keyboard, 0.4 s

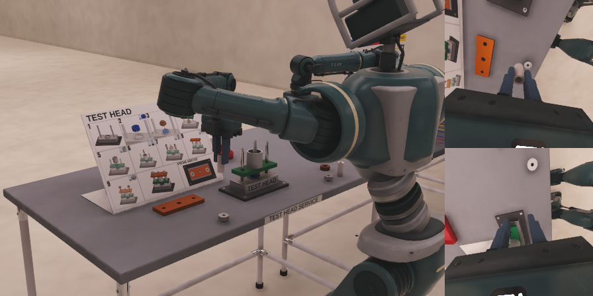R 246 451 1640, -1 100 0, 67 1 -74, 35. L -2 463 1394, 0 100 0, 73 0 -68, 19. Base. Camera 628, 0 30 95, 100 0 0

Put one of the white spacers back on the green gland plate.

R> d84 f28 w33 L> d30 r29 w72 q3 x19
